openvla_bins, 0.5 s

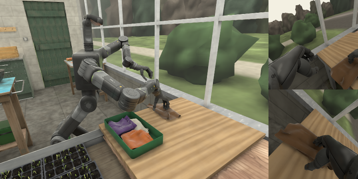R 189 139 1189, -9 95 29, 85 -8 52, 85, tips 15 -3 125, 21 97 125, 4 96 126, -12 97 122, -27 97 106. L 120 -97 1344, 42 91 6, -90 42 -13, 30, tips 15 -24 124, 21 -70 126, 5 -69 125, -13 -70 122, -27 -72 109. Base. Camera 1379, -4 -93 -36

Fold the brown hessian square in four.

128 130 128 128 128 128 225 128 128 128 128 128 128 128 128 128 128 128 128 128 128 128 128 128 127 128 128 128 81 128 128 128 128 128 128 128 128 128 128 128 128 128 128 128 128 128 128
